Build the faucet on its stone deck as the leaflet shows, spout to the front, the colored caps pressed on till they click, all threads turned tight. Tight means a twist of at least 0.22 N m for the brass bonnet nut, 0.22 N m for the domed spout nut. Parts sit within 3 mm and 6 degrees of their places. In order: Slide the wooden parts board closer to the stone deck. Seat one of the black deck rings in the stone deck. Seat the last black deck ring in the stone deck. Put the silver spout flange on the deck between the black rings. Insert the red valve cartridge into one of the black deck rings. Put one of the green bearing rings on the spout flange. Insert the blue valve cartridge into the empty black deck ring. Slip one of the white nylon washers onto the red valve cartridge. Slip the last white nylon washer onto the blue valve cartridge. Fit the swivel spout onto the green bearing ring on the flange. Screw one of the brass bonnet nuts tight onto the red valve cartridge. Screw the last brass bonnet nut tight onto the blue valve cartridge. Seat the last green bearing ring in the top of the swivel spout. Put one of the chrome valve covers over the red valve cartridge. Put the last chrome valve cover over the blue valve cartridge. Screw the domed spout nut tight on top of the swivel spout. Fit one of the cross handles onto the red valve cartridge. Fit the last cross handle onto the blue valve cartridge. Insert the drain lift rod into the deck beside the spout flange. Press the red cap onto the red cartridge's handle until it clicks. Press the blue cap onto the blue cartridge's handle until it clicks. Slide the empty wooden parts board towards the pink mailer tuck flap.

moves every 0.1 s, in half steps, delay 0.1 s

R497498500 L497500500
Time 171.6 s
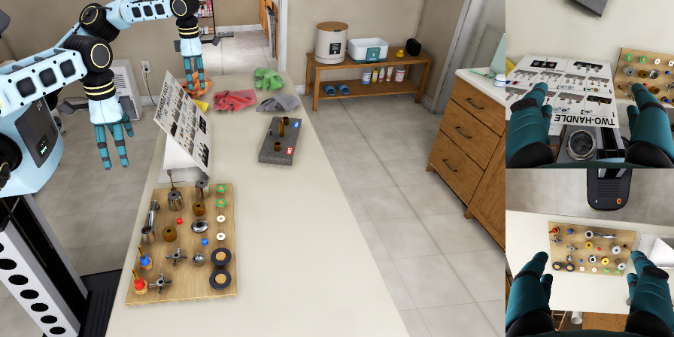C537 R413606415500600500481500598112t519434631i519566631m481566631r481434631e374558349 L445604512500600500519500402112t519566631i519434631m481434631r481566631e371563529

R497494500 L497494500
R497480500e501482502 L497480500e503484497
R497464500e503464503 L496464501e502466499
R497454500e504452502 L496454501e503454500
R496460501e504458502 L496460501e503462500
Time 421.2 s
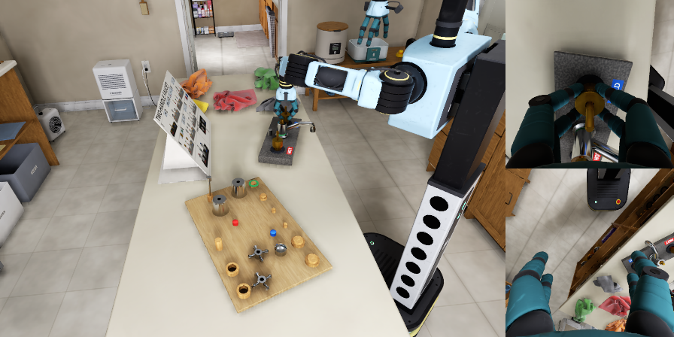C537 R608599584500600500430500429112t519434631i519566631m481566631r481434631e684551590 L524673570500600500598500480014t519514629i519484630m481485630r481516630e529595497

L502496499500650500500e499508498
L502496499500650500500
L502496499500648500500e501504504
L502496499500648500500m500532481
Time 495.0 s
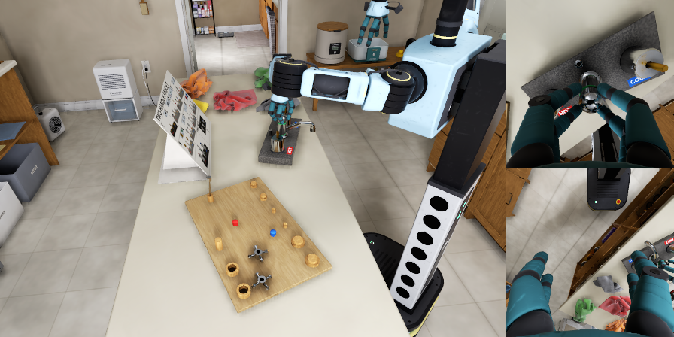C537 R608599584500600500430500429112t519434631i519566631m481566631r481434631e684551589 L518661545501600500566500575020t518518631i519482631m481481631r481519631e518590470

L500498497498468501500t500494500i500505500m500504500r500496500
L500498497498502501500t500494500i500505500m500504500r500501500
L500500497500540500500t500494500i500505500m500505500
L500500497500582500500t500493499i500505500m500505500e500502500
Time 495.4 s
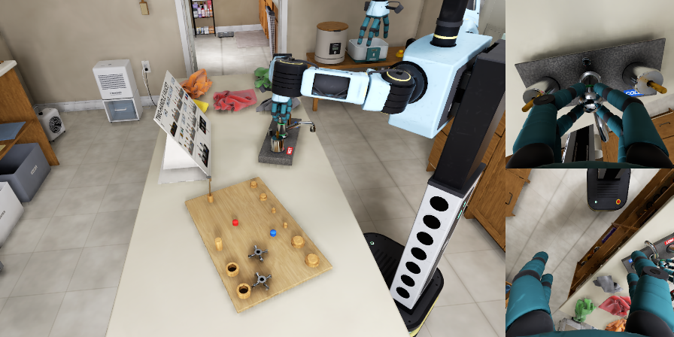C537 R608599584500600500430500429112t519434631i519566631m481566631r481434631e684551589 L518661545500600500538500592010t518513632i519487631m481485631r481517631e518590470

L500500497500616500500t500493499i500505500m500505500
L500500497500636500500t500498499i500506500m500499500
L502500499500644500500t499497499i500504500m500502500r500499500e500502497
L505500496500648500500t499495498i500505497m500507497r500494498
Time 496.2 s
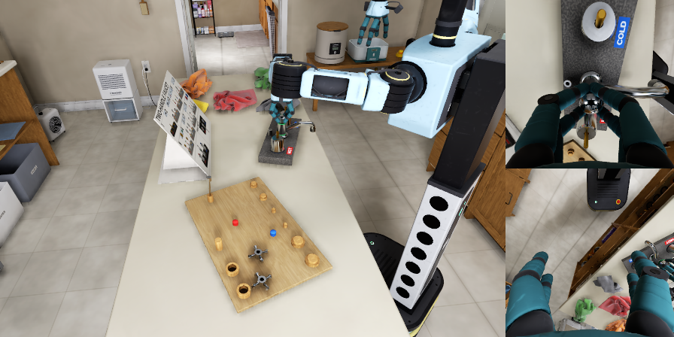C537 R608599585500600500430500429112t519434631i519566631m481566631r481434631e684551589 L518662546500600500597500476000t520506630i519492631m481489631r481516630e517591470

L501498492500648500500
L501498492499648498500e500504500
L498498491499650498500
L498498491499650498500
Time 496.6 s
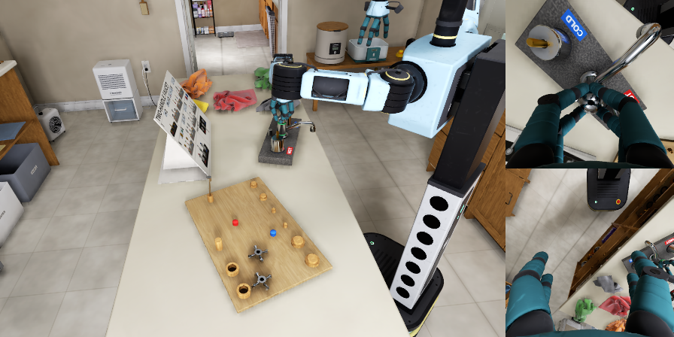C537 R608599585500600500430500429112t519434631i519566631m481566631r481434631e684551589 L518662546500600500550500413000t520506630i519492631m481489631r481515630e517592470

L498498491500648500500e500500500
L496498493500648500500
L496498493500648500500
L495498494500648500500
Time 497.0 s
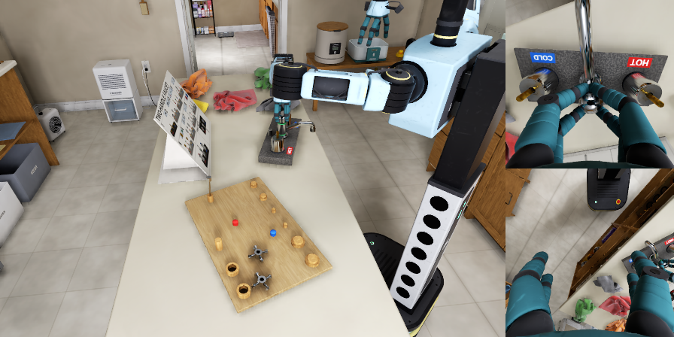C537 R608599585500600500430500429112t519434631i519566631m481566631r481434631e684550589 L519662546500600500472500404000t520505630i519492631m481489631r481515630e517592470

L495498494500648500500e500504500
L493498495500648500500e501498504
L493498495498648501500
L495498497498648501500
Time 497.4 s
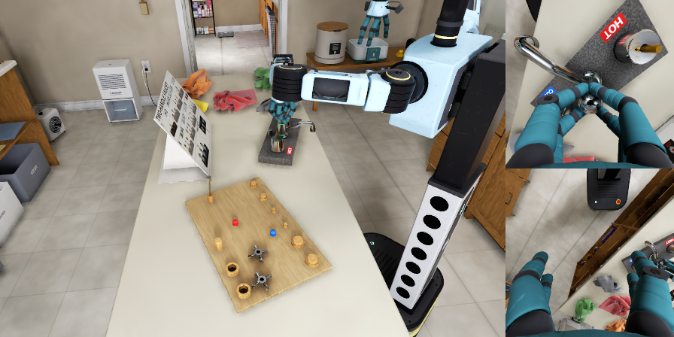C537 R608599585500600500430500429112t519434631i519566631m481566631r481434631e684551589 L519662545501600500411501454000t520505630i519492631m481488631r481514630e517593469

L495498497500648500500
L496498498500648500500e500504500
L496498498501648502500
L496498498501648502500
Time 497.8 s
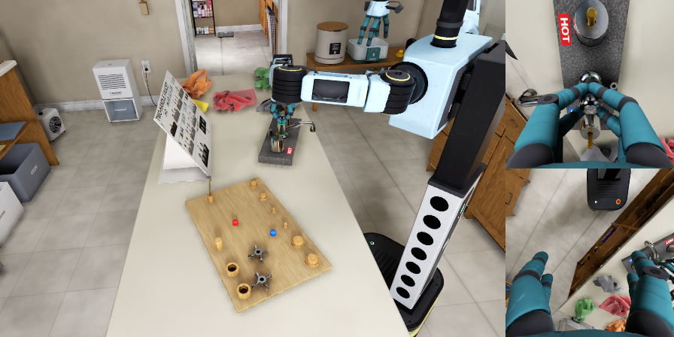C537 R608599584500600500430500429112t519434631i519566631m481566631r481434631e684551589 L519662545501600500405501532000t520505630i519492631m481488631r481514630e517594469

L497498500501648502500t499496498i500511495m500512495r500492497e501496504
L497498500500648500500t499504500i500501498m500504498r500497499
L498498501501624502500t499513501i500491500m500494500r500504501
L500498500501582502500t499515501i500487501m500491500r500506501
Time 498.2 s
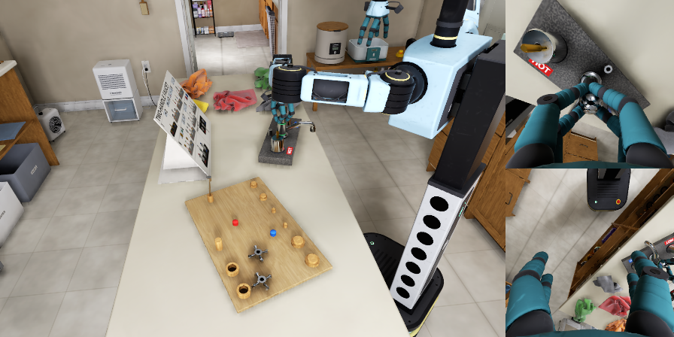C537 R608599584500600500430500429112t519434631i519566631m481566631r481434631e684551589 L518662545501600500457501591000t519507630i519491630m481488631r481515630e517594469

Lt499515501i500487501m500491500r500507501
Li500492500m500493499
Lt500502500i500497500m500497500r500502500
hold
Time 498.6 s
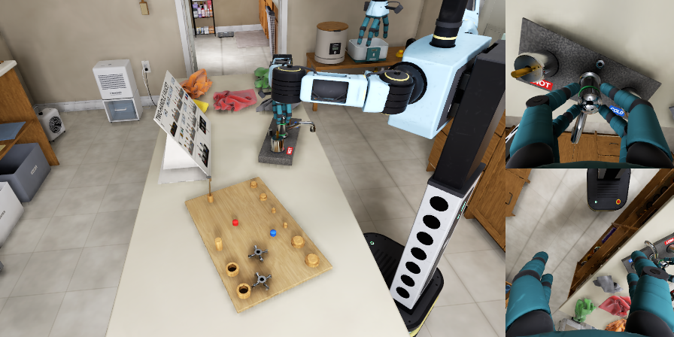C537 R608599585500600500430500429112t519434631i519566631m481566631r481434631e684551589 L518662545500600500482500598028t518523631i519479631m481478631r481521631e517594469

L502498499500492500500m500501500
L502498499500454500500t500499500m500501500
L502498499500410500500
L500498497500374500500e501496507
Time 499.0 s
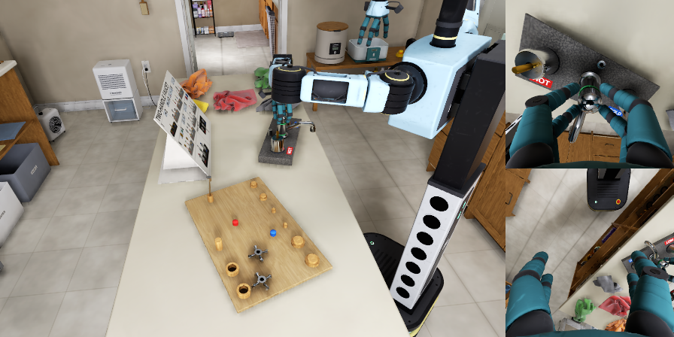C537 R608599584500600500430500429112t519434631i519566631m481566631r481434631e684551589 L518662545500600500471500596027t519521631i519478631m481478631r481521631e517594469

L500500497500358500500
L502500499500352500500
L502500499500350500500e501498504
L502498499500350500500
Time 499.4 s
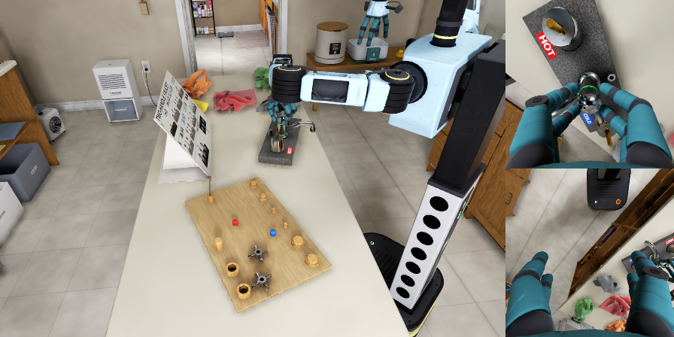C537 R608599584500600500430500429112t519434631i519566631m481566631r481434631e684550589 L518662545500600500413500550027t519521631i519478631m481479631r481521631e517594469

L502498499500350500500
L502498499500350500500e501498504
L502500499500350500500
L500498497500348500500e501492502
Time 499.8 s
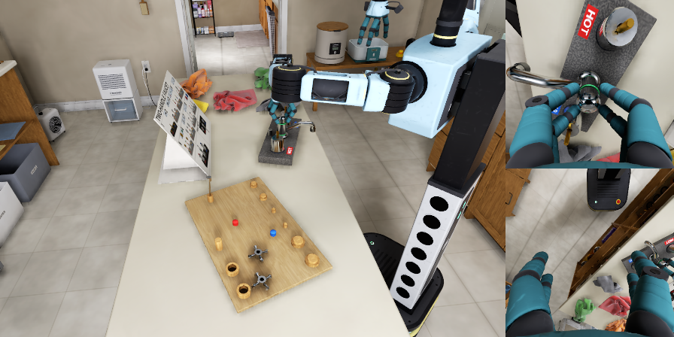C537 R608599584500600500430500429112t519434631i519566631m481566631r481434631e684550589 L518662545500600500404500471027t519521631i519478631m481479631r481521631e517594470

L500500497500348500500
L500498497500348500500
L502498499502350499500e500498500
L502498499502350499500
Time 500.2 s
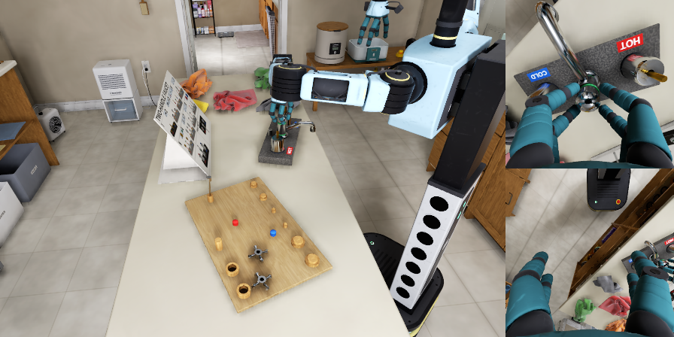C537 R608599584500600500430500429112t519434631i519566631m481566631r481434631e684551589 L518662545500600500447500415027t519521631i519478631m481479631r481521631e517593470

L502498499500350500500e501492502
L502500499500350500500
L502498499500350500500
L502500499500350500500e501496504
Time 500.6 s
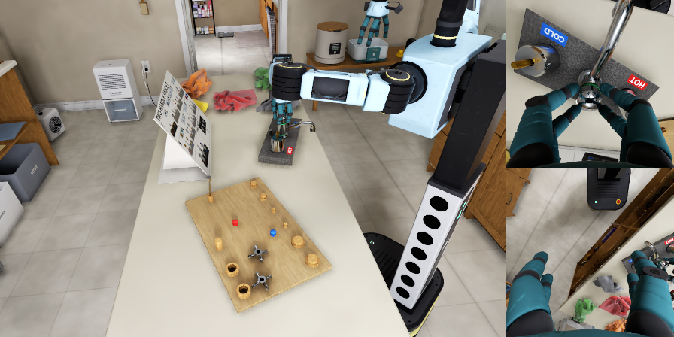C537 R608599584500600500430500429112t519434631i519566631m481566631r481434631e684551589 L518662545500600500536500407027t519521631i519478631m481479631r481521631e517592470

L500498497501348502500
L500498497501348502500
L500498497500348500500e501494504
L502498499500350500500
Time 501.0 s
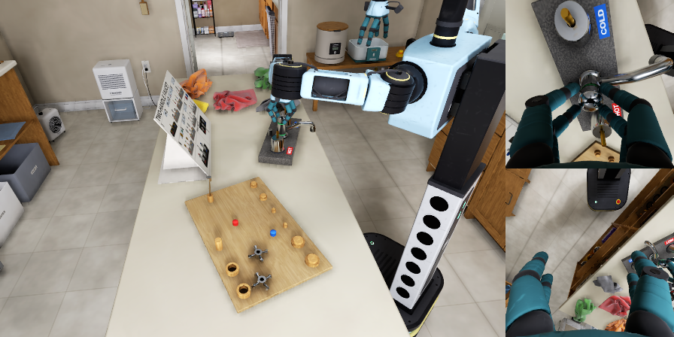C537 R608599584500600500430500429112t519434631i519566631m481566631r481434631e684551589 L518662545500600500593500463027t519521631i519478631m481479631r481521631e517592470

L502498499500350500500
L503500497500350500500
L503500497500350500500t500495500i500505500m500505500r500495500e501496504
L503500497500350500500
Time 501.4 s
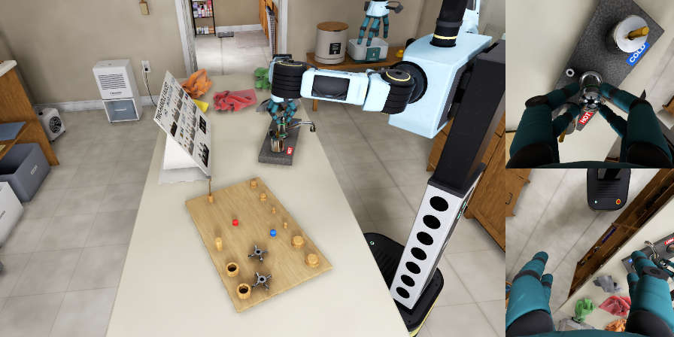C537 R608599584500600500430500429112t519434631i519566631m481566631r481434631e684551589 L518662545500600500594500533027t519521631i519478631m481479631r481521631e517591470

L502498499500356500500t500495500i500505500r500495500
L502498499500396500500t500495500i500505500m500505500r500495500
L502498499500444500500t500495500i500505500m500505500r500495500
L500500497500488500500t500497500i500505500r500499500
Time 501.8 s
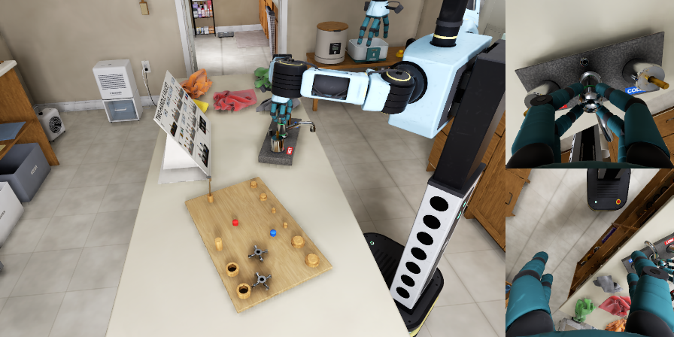C537 R608599584500600500430500429112t519434631i519566631m481566631r481434631e684551589 L518662545500600500541500591014t519515631i519485631m481485631r481516631e518590470

L500500497500520500500t500500499i500505500m500505500r500501500e501496504
L500500497500560500500i500505500m500500499
L500500497500600500500t500501500i500505500m500499500
L502500499501628502500t500498500i500502499m500503499r500496499
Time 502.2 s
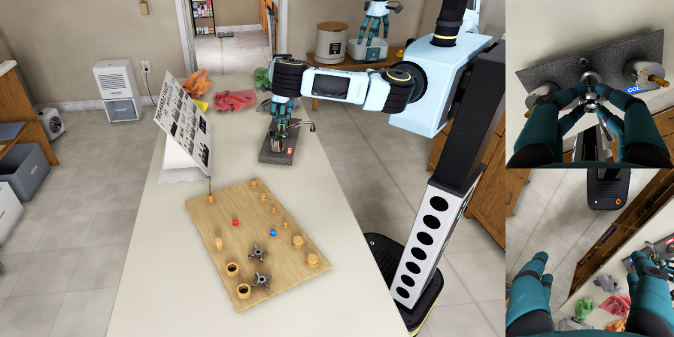C537 R608599584500600500430500429112t519434631i519566631m481566631r481434631e684550589 L518662545500600500553500585010t519515631i519489632m481487631r481517631e518590470

L502498499501642502500t500495499i500507497m500508498r500490497e500502500
L502498499500646500500t500491497i500511494m500513495r500485494
L500498497500648500500i500514493m500512495r500485494
L502498496500648500500e500506503
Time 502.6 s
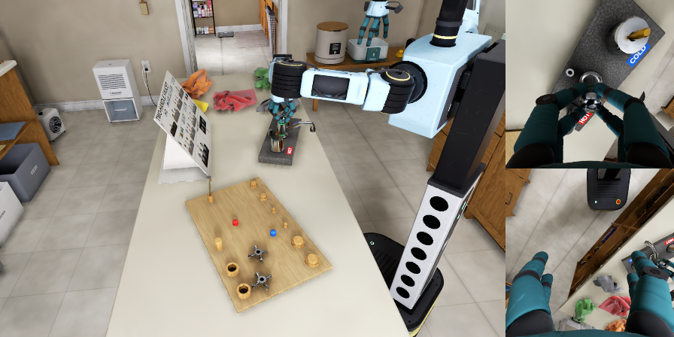C537 R608599585500600500430500429112t519434631i519566631m481566631r481434631e684550589 L518662545500600500594500535008t519513631i519489631m481490630r481515631e517591470

L502498496500648500500
L502498496500648500500
L502498496500648500500i500513494e500504500
L500498494500648500500
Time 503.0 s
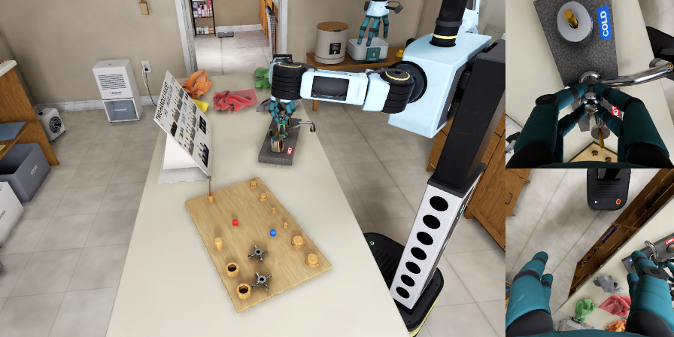C537 R608599585500600500430500429112t519434631i519566631m481566631r481434631e684551589 L518662546500600500585500448007t519512630i519489631m481491630r481514631e517592470

L500498494500648500500e501498504
L500498494500648500500
L500498494500648500500
L498498494500648500500
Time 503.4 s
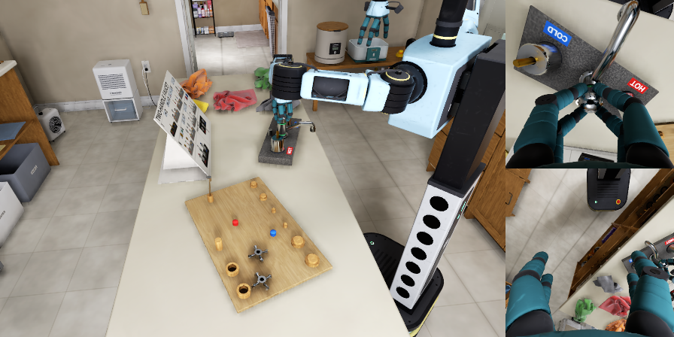C537 R608599585500600500430500429112t519434631i519566631m481566631r481434631e684551589 L518662546500600500521500402007t519512630i519489631m481490630r481514631e517592470

L498498494500648500500e500502500
L498498494498648501500
L498498494498648501500
L498498494500648500500e500500500
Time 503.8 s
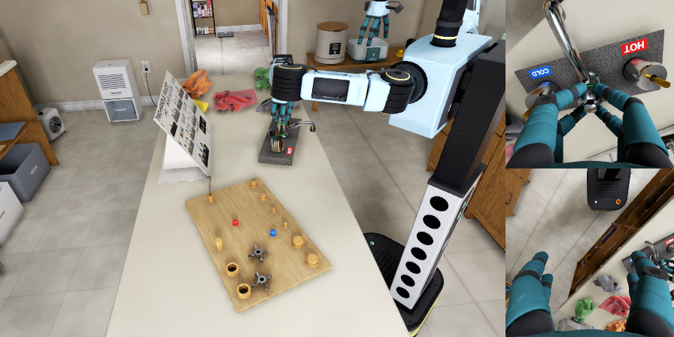C537 R608599585500600500430500429112t519434631i519566631m481566631r481434631e684551589 L519662546500600500444500417007t519511630i519489631m481490630r481513631e517593470

L496498495500648500500
L496498495500648500500
L496498495501648502500
L496498495501648502500e500502500
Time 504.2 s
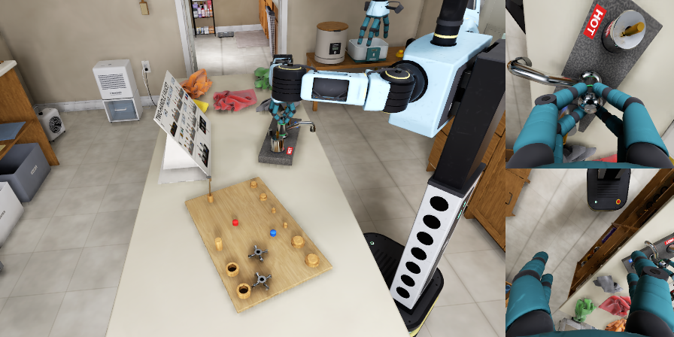C537 R608599585500600500430500429112t519434631i519566631m481566631r481434631e684550589 L519662545501600500402501483006t519511630i519489631m481490630r481513631e517593470

L497498497501648502500
L497498497500648500500
L497498497500648500500t499497499i500511496m500508497r500491497e501498502
L497498497500648500500t500499500i500504499m500503499r500497499
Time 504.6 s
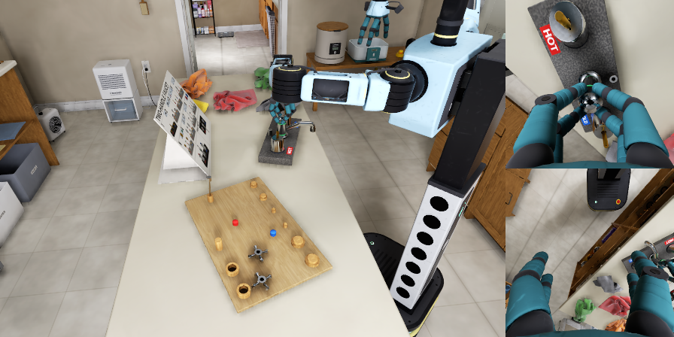C537 R608599585500600500430500429112t519434631i519566631m481566631r481434631e684550589 L519662545500600500414500551006t519511630i519489631m481490630r481513631e517594469

L497498497501642502500t500501500i500499500m500499500r500501500
L497498497501604502500t500503500i500497500m500497500r500503500
L497498497501560502500t500505500i500495500m500495500r500505500
Lt500509500i500491499m500491500r500508499
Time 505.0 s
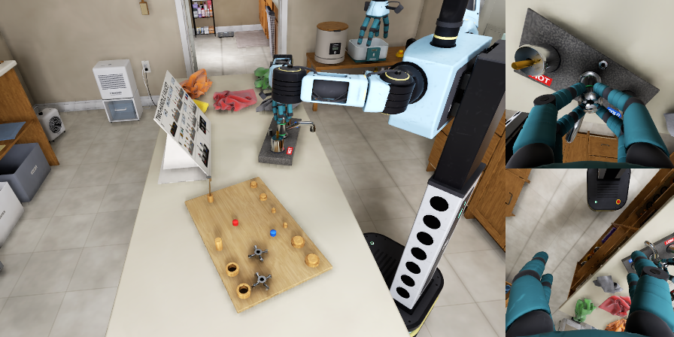C537 R608599585500600500430500429112t519434631i519566631m481566631r481434631e684551589 L518662545500600500476500597011t519513630i519486632m481487631r481517631e517594469

Lm500490500r500507499
L502498499500502500500i500495500m500491500r500503500
Lm500496500r500500501
Lm500501500
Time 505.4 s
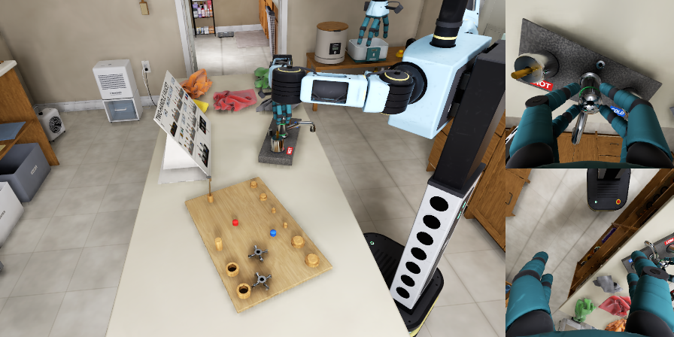C537 R608599584500600500430500429112t519434631i519566631m481566631r481434631e684551589 L518662545500600500482500598026t519521631i519479631m481477631r481523631e517594469

L502500499500476500500
L502500499500436500500i500501500r500499500e501494504
L500500497500396500500
L502498499500372500500
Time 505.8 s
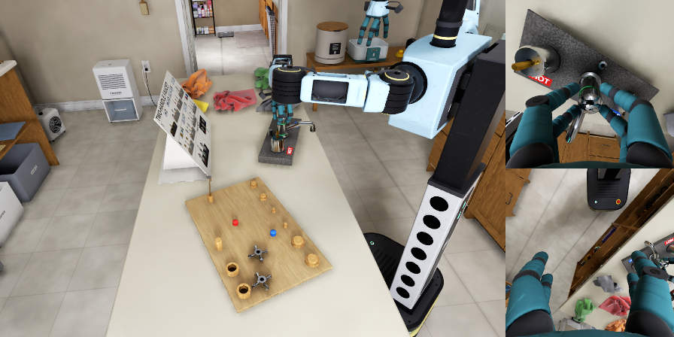C537 R608599584500600500430500429112t519434631i519566631m481566631r481434631e684551589 L518662545500600500465500594027t519521631i519479631m481479631r481522631e517594469

L502498499500362500500
L502498499500358500500e501498504
L502498499500358500500
L500500497500358500500
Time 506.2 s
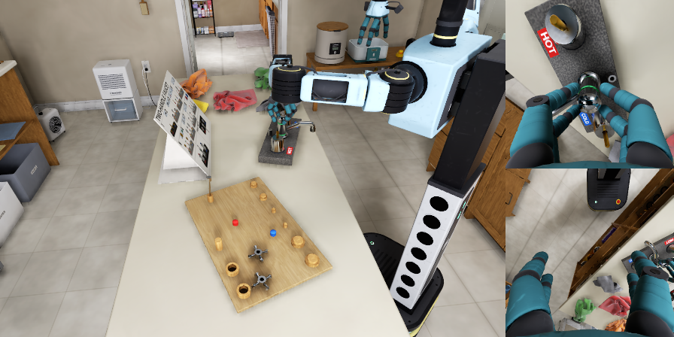C537 R608599584500600500430500429112t519434631i519566631m481566631r481434631e684550589 L518662545500600500416500554026t519521631i519479631m481479631r481522631e517594469

L500500497500358500500e501494504
L500500497500358500500
L502498499500358500500
L502498499500356500500
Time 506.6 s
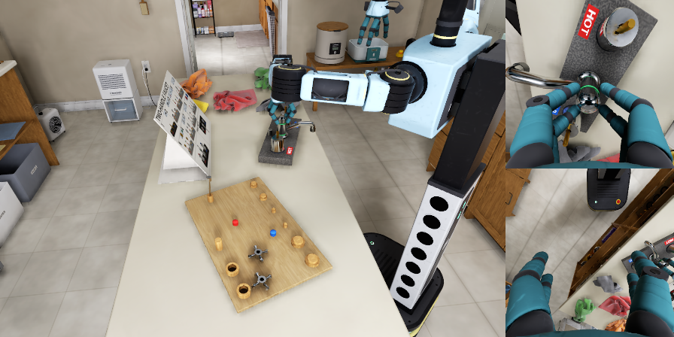C537 R608599584500600500430500429112t519434631i519566631m481566631r481434631e684551589 L518662545500600500404500471026t519521631i519479631m481479631r481522631e517593470

L502498499500356500500e501498504
L502500499500356500500
L502498499500358500500
L502498499500358500500e501492502
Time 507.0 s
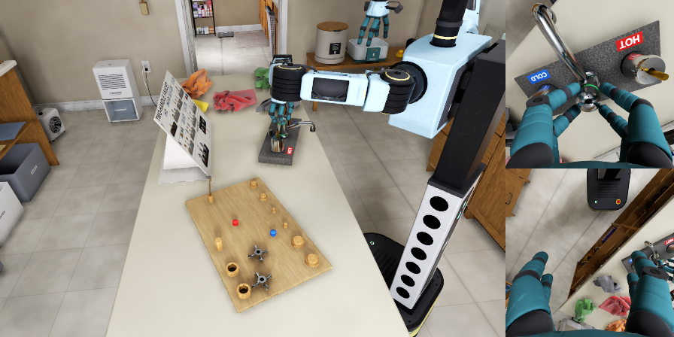C537 R608599584500600500430500429112t519434631i519566631m481566631r481434631e684551589 L518662545500600500445500417026t519521631i519479631m481479631r481522631e517593470

L502498499500358500500
L502498499501358502500
L500500497501358502500
L500500497501358502500e500500500
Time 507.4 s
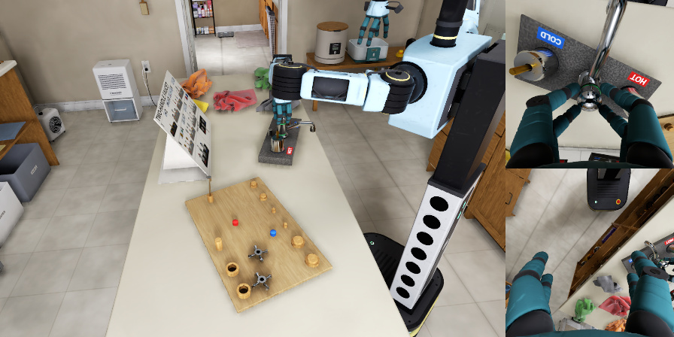C537 R608599584500600500430500429112t519434631i519566631m481566631r481434631e684551589 L518662545500600500528500404026t519521631i519479631m481479631r481522631e517592470

L502500496500358500500t499496501i500505500m500504501r500494500
L503500497502358499500e501492504
L503498497500382500500t500496500i500506500m500505500r500494500
L502498499500424500500t500494500i500506500m500506500r500494500
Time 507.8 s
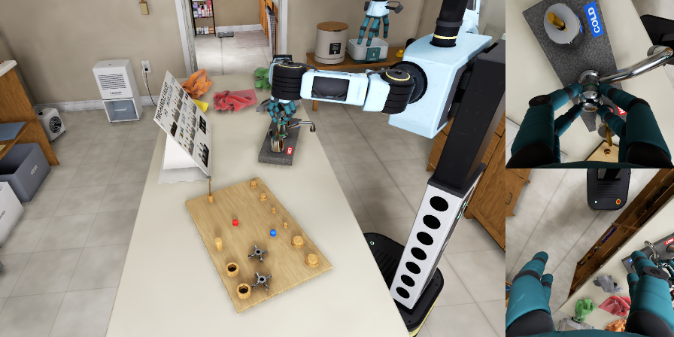C537 R608599584500600500430500429112t519434631i519566631m481566631r481434631e684551589 L518662545500600500587500451020t518518631i519483631m481482631r481517631e517592470

L502498499500470500500t500494500i500506500m500506500r500494500
L500498497500502500500i500506500m500506500r500494500
L500498497500540500500t500501500i500500499m500506500r500497500
L500500497500584500500t500499499i500503499m500501499r500498499
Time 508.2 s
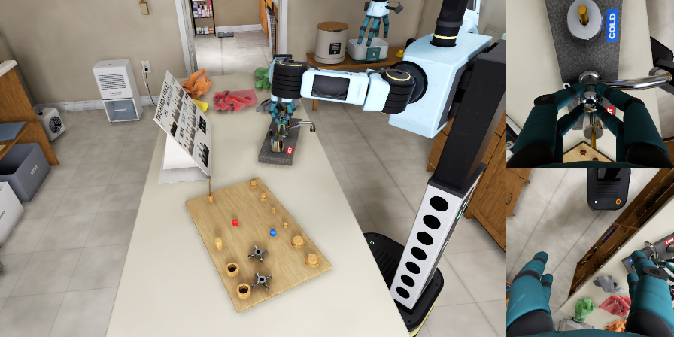C537 R608599585500600500430500429112t519434631i519566631m481566631r481434631e684551589 L518662545500600500595500468012t519514632i519486632m481488632r481513632e517591470

L500500497500620500500t500494498i500508497m500505498r500493497
L500500497500642500500t500491497i500513495m500508496r500488495e500504500
L500500497500650500500t500491497i500514495m500509496r500487495
L500498497500652500500t500491497i500516494m500510496r500488495
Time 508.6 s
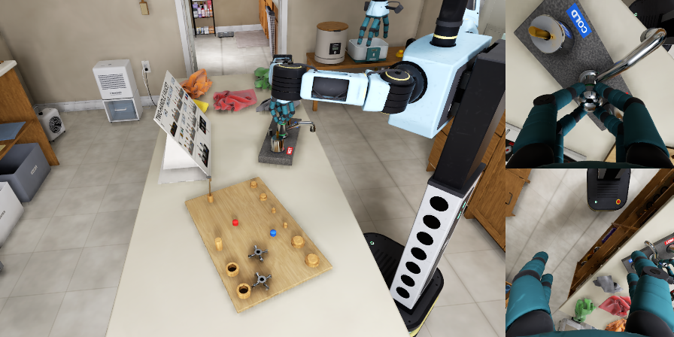C537 R608599585500600500430500429112t519434631i519566631m481566631r481434631e684551589 L518662545500600500559500419011t519513631i519486632m481490631r481510631e517592470

L502498499500652500500m500510496r500489495e500504500
L502498496500652500500i500516493r500492496
L502498496500654500500t499492497r500493497e501498504
L502498496500654500500i500517493
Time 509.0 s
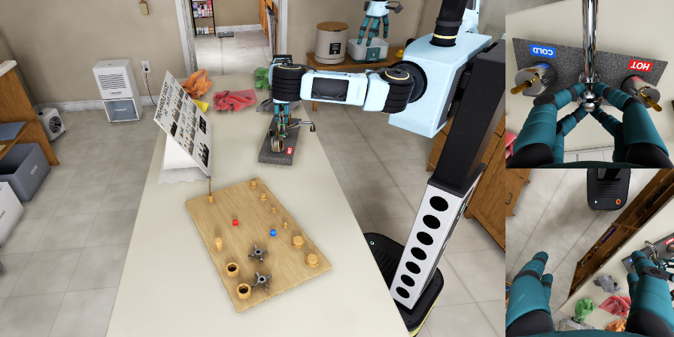C537 R608599585500600500430500429112t519434631i519566631m481566631r481434631e684550589 L518662546500600500481500402010t520512631i519486632m481491630r481507630e517593470

L502498496500654500500
L502498496500654500500
L500498494500654500500e500502500
L500498494500654500500
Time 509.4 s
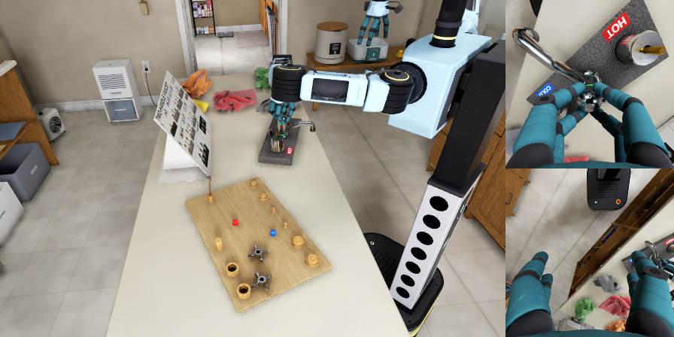C537 R608599585500600500430500429112t519434631i519566631m481566631r481434631e684551589 L518662546501600500414501449010t520512631i519486632m481492630r481507630e517593470

L499498493501652502500
L499498493501652502500e500500500
L499498493501652502500
L498498494500654503500
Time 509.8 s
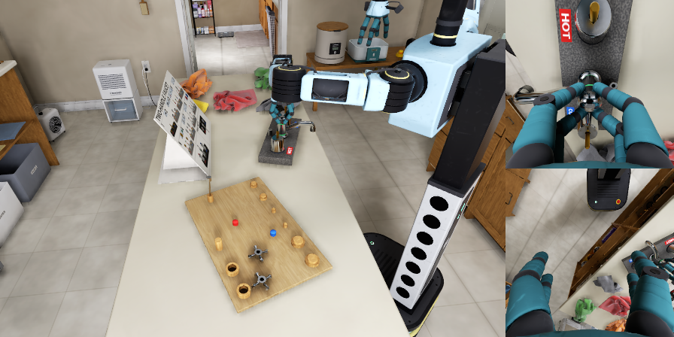C537 R608599585500600500430500429112t519434631i519566631m481566631r481434631e684550589 L519662546501600500404501529010t519512631i519486632m481492630r481507630e517594470

L496498493500654503500t499496499i500509497m500504498r500497499
L496498493500654500500t500499500i500499500m500499500r500499500e501500502
L495498494500628500500t500502500i500498500m500498500r500502500
L495500494500584500500t500504500i500496500m500495500r500504500
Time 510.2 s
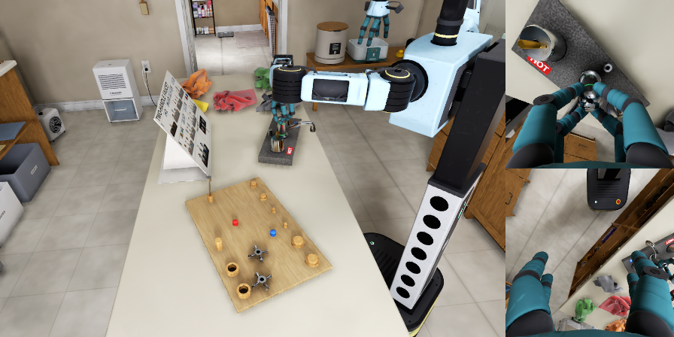C537 R608599585500600500430500429112t519434631i519566631m481566631r481434631e684550589 L519662546500600500457500590012t520512631i519485632m481491630r481508631e517594470

Lt499510499i500492499m500489500r500511499
L496500495t499510499m500488500r500512499
Lt499507500i500497499m500488500r500512500
Lt500501500m500494500r500509500
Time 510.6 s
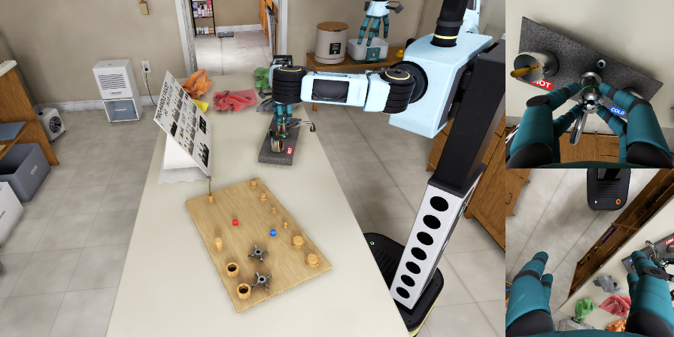C537 R608599584500600500430500429112t519434631i519566631m481566631r481434631e684550589 L518662545500600500482500598025t519520631i519479632m481482631r481517630e517594469

L502498499500494500500t500506501i500494500m500492501r500510501
L503498500500462500500t500506500i500493500r500506500
L501498502500424500500
L501498502500394500500r500501500e502496509
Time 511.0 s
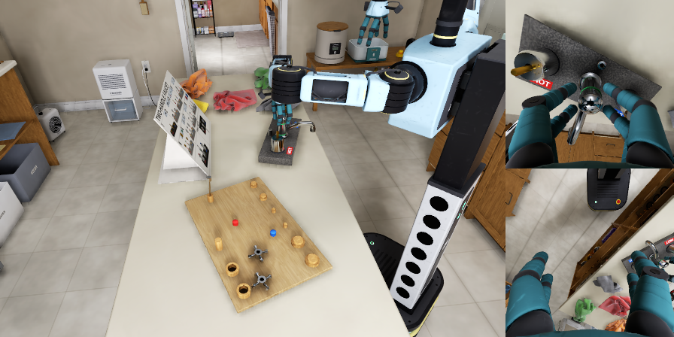C537 R608599584500600500430500429112t519434631i519566631m481566631r481434631e684550589 L518662545500600500473500596038t519527631i519473631m481473631r481529631e517594469

L500498503500378500500t500501500m500499500
L500498503500374500500
L498500501500372500500
L498498501500372500500
